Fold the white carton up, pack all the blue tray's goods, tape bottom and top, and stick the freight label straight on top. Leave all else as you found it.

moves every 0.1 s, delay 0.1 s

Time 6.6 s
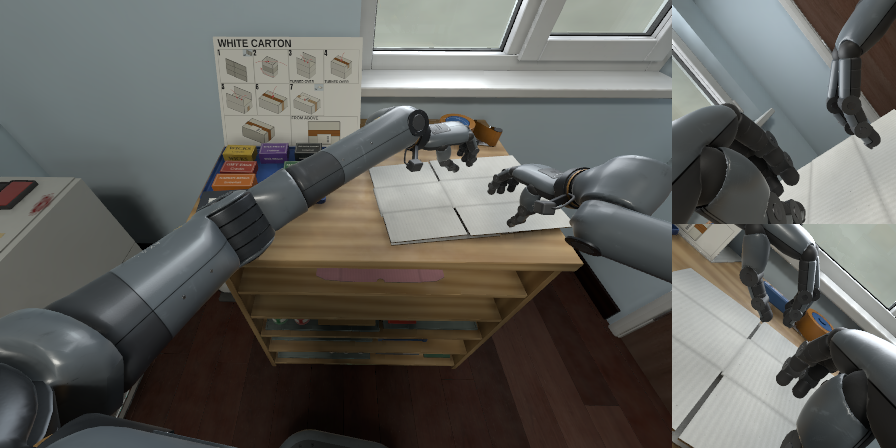C548 R590607357498598521489479597065t517506623i527588624m506588625r484588621e629550241 L574600387553584514419554479013t517468624i525439625m506439625r486438621e466576315

R500516501 L507519500
R500519501 L508523501
R499520501 L507524501
R499517501 L506521500
R500515501 L505517501
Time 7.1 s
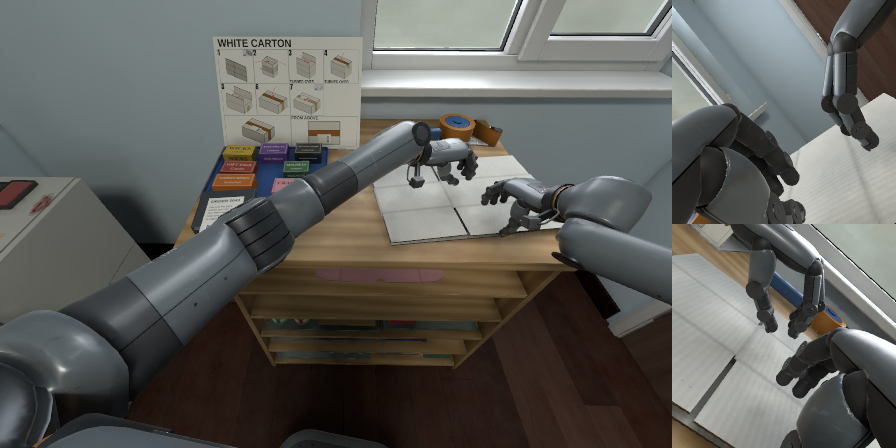C548 R590617358498598520489479597065t517506623i527588624m506588625r484588621e628556243 L577612388553584513419554479013t517468624i525439625m506439625r486438621e474577312

R500511500 L503513500
R500510500 L501511499
R500508500 L499509500
R499506500 L500507500
R499506500 L500507500
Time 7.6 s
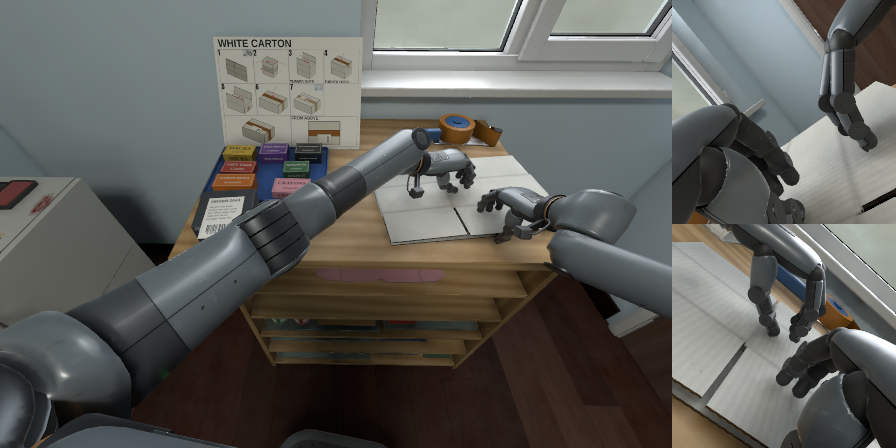C548 R590621358498598521489479597065t516507623i527588624m506588625r484588621e628559244 L578616388553584514419555479011t517466623i525439625m506439625r486438621e479575311

Rt501499500 L501507501
R501507501 Lt500504501
Lt500505502
Rt502498501 Lt500507502
hold
Lt500508502
R501506501t503498500 Lt499509502
